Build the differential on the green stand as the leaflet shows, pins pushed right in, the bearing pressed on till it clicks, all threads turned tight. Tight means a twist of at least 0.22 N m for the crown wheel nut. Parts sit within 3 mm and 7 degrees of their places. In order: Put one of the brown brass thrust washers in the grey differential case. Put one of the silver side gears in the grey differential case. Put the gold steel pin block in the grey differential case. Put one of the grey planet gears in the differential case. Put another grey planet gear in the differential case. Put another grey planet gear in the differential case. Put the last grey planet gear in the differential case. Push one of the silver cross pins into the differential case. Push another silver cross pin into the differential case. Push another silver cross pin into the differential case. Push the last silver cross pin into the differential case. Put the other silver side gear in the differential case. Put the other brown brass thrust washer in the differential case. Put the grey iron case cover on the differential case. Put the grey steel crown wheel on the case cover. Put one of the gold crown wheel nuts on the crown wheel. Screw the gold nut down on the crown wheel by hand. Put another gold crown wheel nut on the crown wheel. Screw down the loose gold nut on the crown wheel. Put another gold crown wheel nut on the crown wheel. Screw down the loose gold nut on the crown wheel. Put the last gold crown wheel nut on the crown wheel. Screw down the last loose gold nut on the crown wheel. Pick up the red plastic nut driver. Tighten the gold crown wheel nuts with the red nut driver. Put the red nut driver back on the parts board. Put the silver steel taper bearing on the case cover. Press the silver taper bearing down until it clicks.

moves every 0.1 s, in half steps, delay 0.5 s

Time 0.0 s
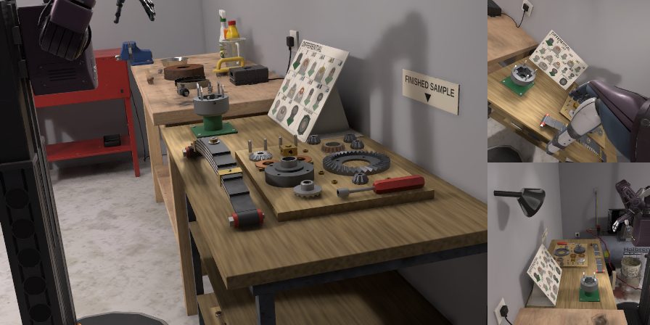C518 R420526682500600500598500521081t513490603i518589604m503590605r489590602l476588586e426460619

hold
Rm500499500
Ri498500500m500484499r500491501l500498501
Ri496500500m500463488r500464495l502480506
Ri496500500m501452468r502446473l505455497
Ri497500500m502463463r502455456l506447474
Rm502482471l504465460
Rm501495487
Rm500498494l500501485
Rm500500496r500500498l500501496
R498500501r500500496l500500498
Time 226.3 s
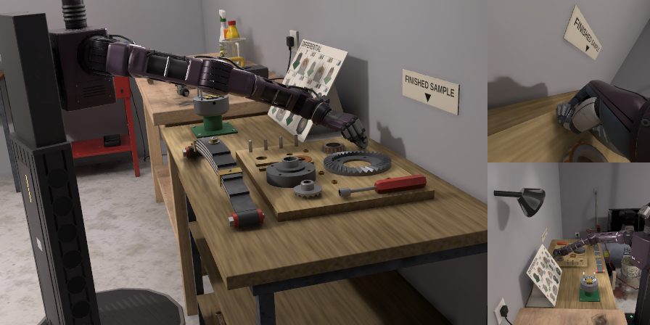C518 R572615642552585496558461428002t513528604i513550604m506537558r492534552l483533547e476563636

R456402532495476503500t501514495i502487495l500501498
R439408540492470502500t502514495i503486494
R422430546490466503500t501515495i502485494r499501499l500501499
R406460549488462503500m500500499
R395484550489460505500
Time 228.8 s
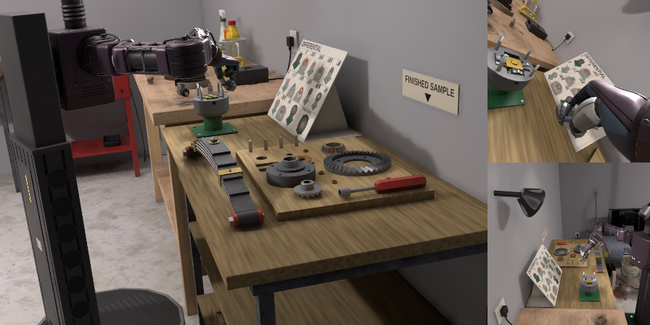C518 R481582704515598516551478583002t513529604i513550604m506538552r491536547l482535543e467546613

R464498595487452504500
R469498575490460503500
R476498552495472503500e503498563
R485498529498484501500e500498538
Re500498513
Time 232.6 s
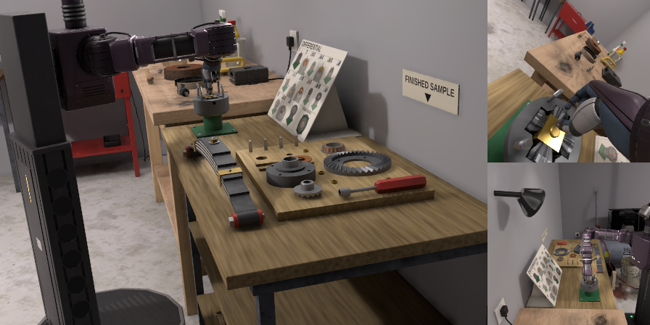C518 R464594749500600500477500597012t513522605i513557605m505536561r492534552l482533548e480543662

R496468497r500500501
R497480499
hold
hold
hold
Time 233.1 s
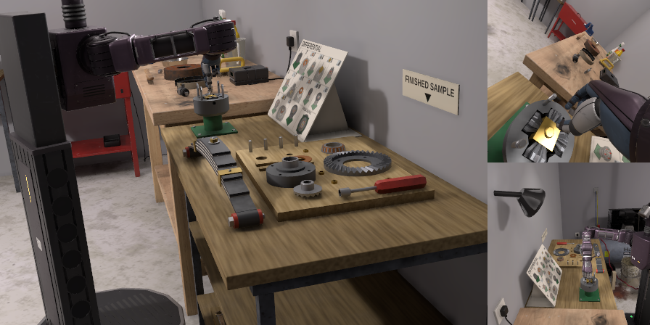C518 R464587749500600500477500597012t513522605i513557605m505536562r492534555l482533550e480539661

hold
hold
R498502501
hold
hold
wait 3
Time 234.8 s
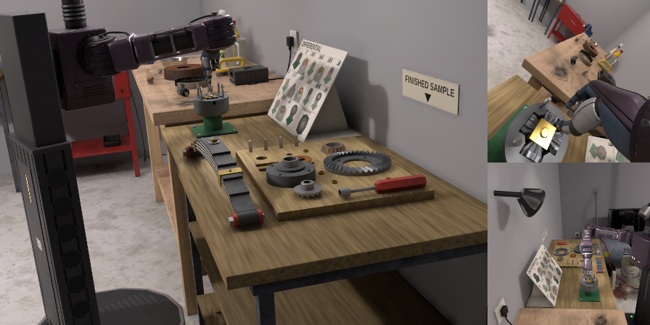C518 R464584748500600500477500597024t513515606i512567607m505536562r492534555l482533550e480538661

hold
hold
hold
hold
R506490490498504496500t500504501i500496501
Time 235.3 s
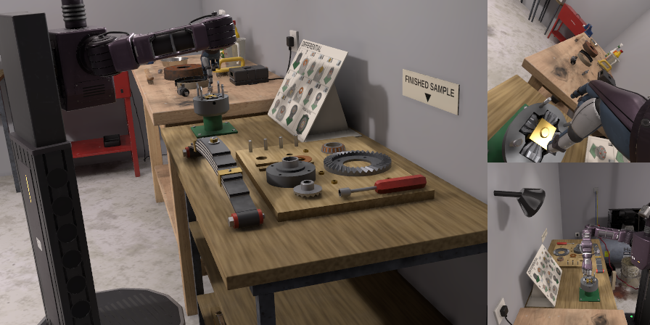C518 R464584748500600500477500597060t512490603i512588604m505536562r492534555l482533550e480538661

R518478478497510495500t500510500i500488497
R536468459494520492500t500515494i500484490
R548466444493526490500t500515488i500486487
R560472431491530486500t500511488i501490490e491472440
R567482423490534485500t501510491i502490495e489476435
R570492420488536484500t501511497i501490499
R572498419488538484500t501510499i501492500
R575500420488538484500t501509500i500495500
R573500421488536484500t500501500i500499500
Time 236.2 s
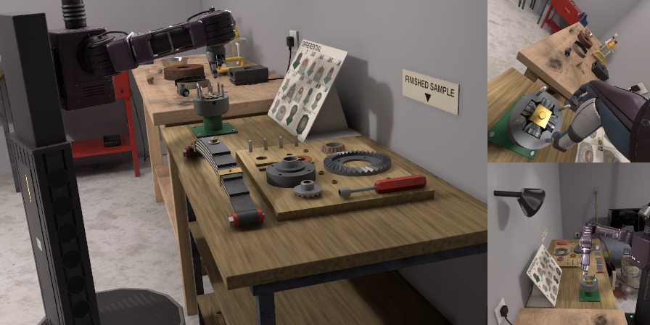C518 R473578739506600495492505600034t513506596i512570594m505536562r492534555l482533550e479532650

R573498421488536484500t500500499i501496498m500500499r500500499l501500499e485498456
R573498421487536482500i500498500m500500501r500500501l501500500e486496462
R575500420489538481500t500503500r500500501
R573500421490536483500t500502500i500498500m500500501r500500501
R573500421488536484500t501506499i501494498m500500498r500500498l500500499e490502474
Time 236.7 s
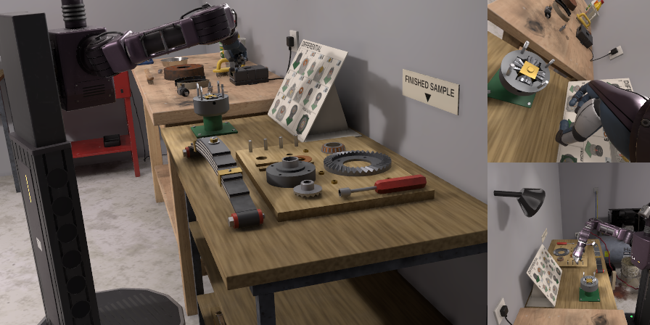C518 R492577718515597482525513596015t514520591i514558592m505536562r492534555l482533550e476531635

R573500421488536484500t500501499i500498499m500501500r500500499l500500501e489490481
R575500422488536484500t501501500i500502501e491492486
R575498422490536483500t500499501m500500501r500500501l500500501
R575498422489538481500
R575500420487538482500
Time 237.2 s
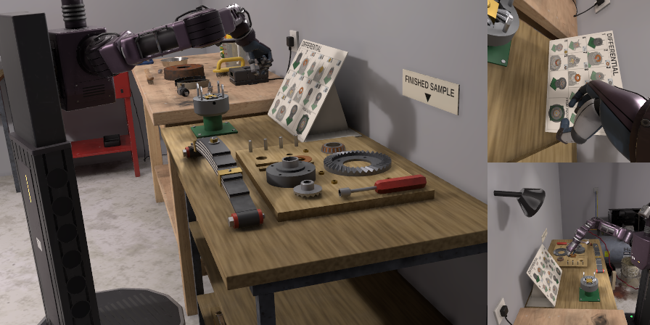C518 R512577696521592467557516581012t514521591i514556591m505536562r492534556l482533550e472532626

R575500420488536484500
R574504422488536484500e506502513
R573518425490534483500
R567536432490530485500
R554566445491526486500
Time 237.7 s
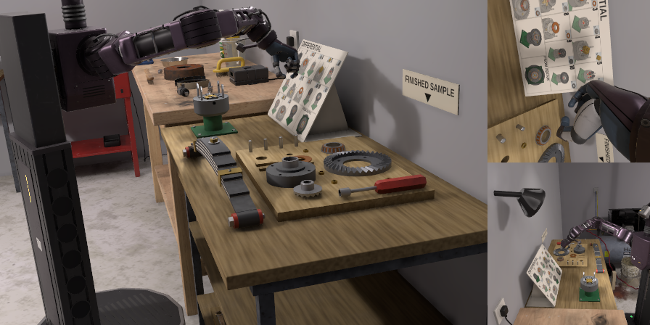C518 R532577674520585451582513556011t514523591i515557592m505536562r492534555l482533550e471532624

R540586459493520490500
R530594470494514492500
R524586475497510493500
R516568483497508495500
R508544489498506496500
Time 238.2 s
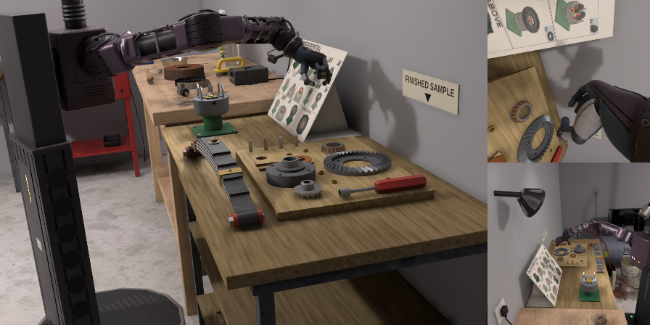C518 R550582654513578439596505528012t514522591i515557592m505536562r492534556l482533550e474536629

R503522496
hold
hold
hold
hold
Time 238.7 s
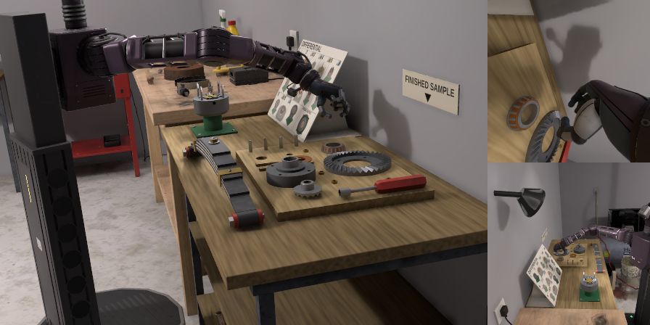C518 R558603647510574434599501516012t514522591i515557592m505536562r492534556l482533550e478546636

hold
R498496501
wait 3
B500503498
B502513494
B504527487
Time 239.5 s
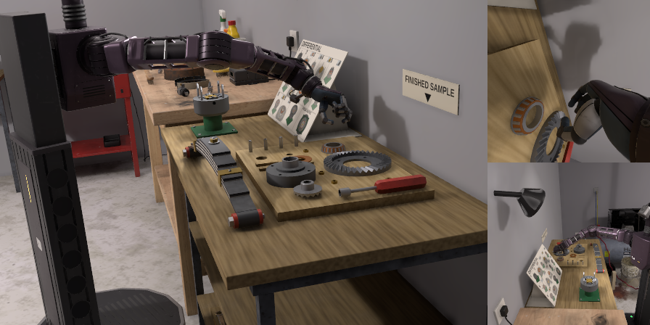C518 R558604646510574434599500515012t514522591i515557592m505536562r492534556l482533550e478547636

B506542479
B508553473
B509560470
B510563469
B510562469
B509557471
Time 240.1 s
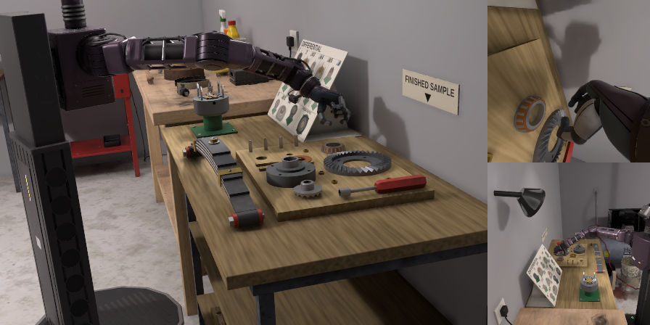C518 R555605648508575434599500513012t514522591i515557592m505536562r492534556l482533550e472547641

B507548476
B505537482
B503523488
hold
hold
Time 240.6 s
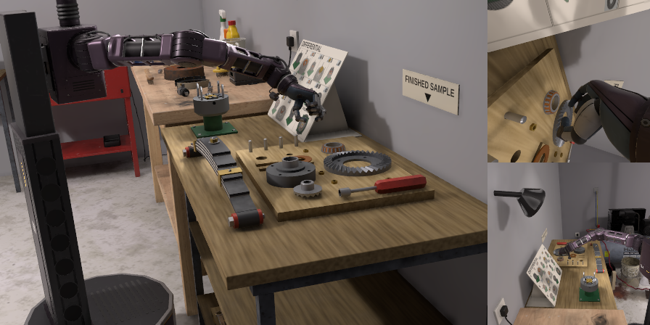C518 R537604657501574433600500502012t514522591i515557592m505536562r492534556l482533550e455547659

hold
hold
hold
hold
hold
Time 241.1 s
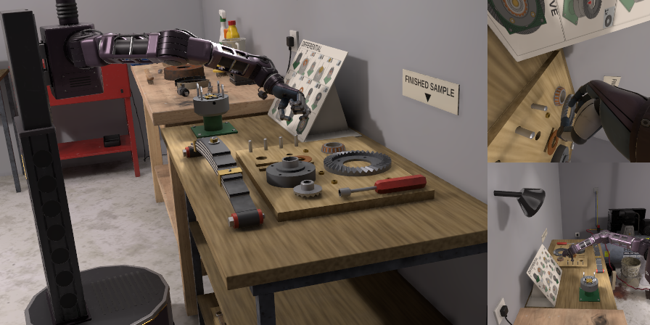C518 R530604661498574433600500497012t514522591i515557592m505536562r492534556l482533550e449547665

hold
hold
hold
hold
R496512502
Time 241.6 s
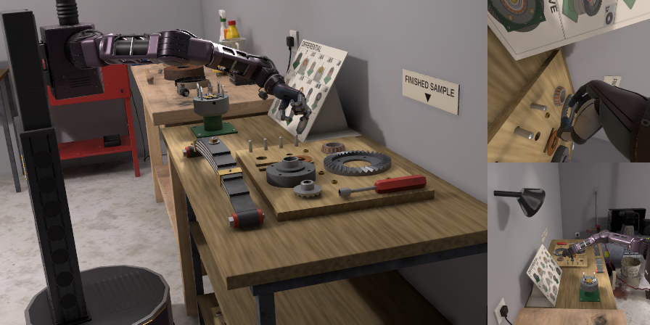C518 R530604661498574433600500497012t514522591i515557592m505536562r492534556l482533550e449547665

R496530502
R498542501
R498546501
R498540501
R496530502
R496526502
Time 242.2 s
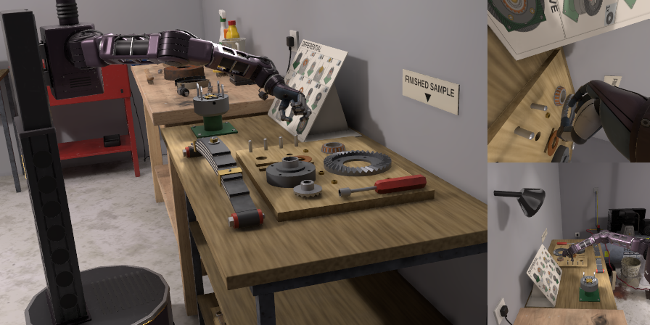C518 R530605661498574433600500497012t514522591i515557592m505536562r492534556l482533550e449547665

R498524501
R498524501
R498520501
hold
R496502502
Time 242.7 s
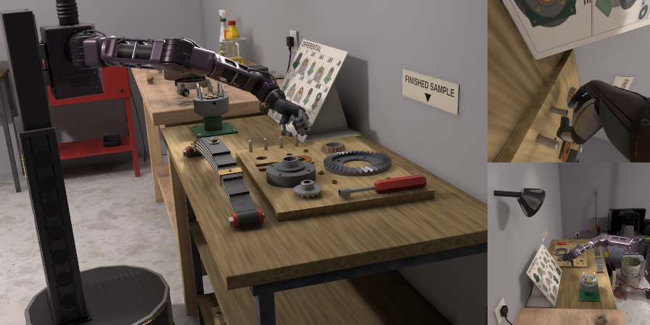C518 R530616661498574433600500497012t514522591i515557592m505536562r492534556l482533550e450553668

hold
Rt500505500i500495500
hold
Ri500495500
Ri501494500
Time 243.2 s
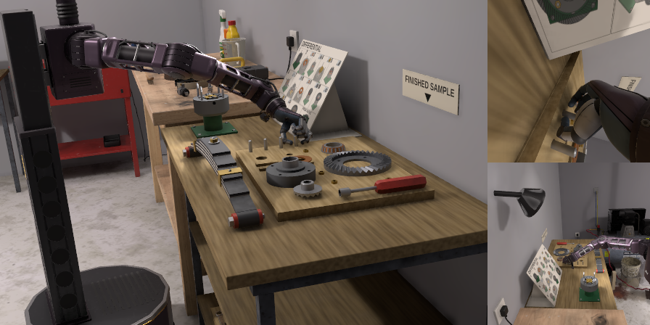C518 R530622661498574433600500497012t514522591i515557592m505536562r492534556l482533550e451557670

Ri501495500
Rt500496500i501494500
Ri501494500
Ri500495499
Rt500502499i500498498
